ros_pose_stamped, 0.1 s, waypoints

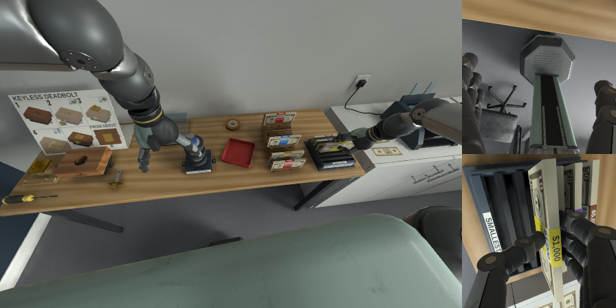R 472 -604 99, 35 10 -93, 93 -11 34, 6, tips 0 -1 142, 23 22 149, 0 23 149, -23 23 150. L 396 107 313, 0 0 -100, 0 -100 0, 126, tips 0 76 145, 23 -74 147, 0 -74 147, -23 -74 147. Base. Camera 125 -15 678, 57 -10 -82, -18 -98 0
right_pose: {position: {x: 0.4721, y: -0.6043, z: 0.0994}, orientation: {x: 0.726, y: 0.663, z: 0.164, w: 0.084}}
right_gripper: {position: 0.0060}
right_thumb: {thumb_x: 0.0000, thumb_y: -0.0010, thumb_z: 0.1417}
right_index: {index_x: 0.0230, index_y: 0.0224, index_z: 0.1494}
right_middle: {middle_x: 0.0000, middle_y: 0.0227, middle_z: 0.1495}
right_ring: {ring_x: -0.0230, ring_y: 0.0229, ring_z: 0.1496}
left_pose: {position: {x: 0.3963, y: 0.1069, z: 0.3126}, orientation: {x: -1.000, y: 0.000, z: 0.001, w: 0.001}}
left_gripper: {position: 0.1261}
left_thumb: {thumb_x: 0.0000, thumb_y: 0.0758, thumb_z: 0.1449}
left_index: {index_x: 0.0230, index_y: -0.0741, index_z: 0.1465}
left_middle: {middle_x: 0.0000, middle_y: -0.0741, middle_z: 0.1465}
left_ring: {ring_x: -0.0230, ring_y: -0.0741, ring_z: 0.1465}
base: {forward: 0.0000, left: 0.0000, turn_left: 0.000}

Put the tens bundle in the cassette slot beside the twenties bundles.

right_pose: {position: {x: 0.4708, y: -0.6052, z: 0.0931}, orientation: {x: 0.726, y: 0.663, z: 0.164, w: 0.085}}
right_gripper: {position: 0.0000}
right_thumb: {thumb_x: 0.0000, thumb_y: 0.0039, thumb_z: 0.1394}
right_index: {index_x: 0.0230, index_y: 0.0185, index_z: 0.1481}
right_middle: {middle_x: 0.0000, middle_y: 0.0187, middle_z: 0.1486}
right_ring: {ring_x: -0.0230, ring_y: 0.0188, ring_z: 0.1486}
left_pose: {position: {x: 0.3968, y: 0.1074, z: 0.3124}, orientation: {x: -1.000, y: 0.000, z: 0.001, w: 0.000}}
base: {forward: -0.0002, left: 0.0005, turn_left: 0.000}
